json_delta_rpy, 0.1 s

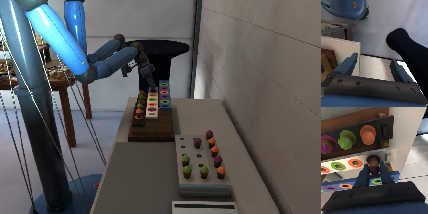R 479 155 169, 39 0 -92, -1 100 0, 31. L 283 442 148, 15 1 -99, 0 100 1, 94. Base. Camera 540 -1088 638, -1 90 -44, 100 2 1

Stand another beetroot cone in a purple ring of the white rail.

{"right": {"position": {"x": 0.2, "y": 0.1, "z": -1.2}, "grip": 0.32}}
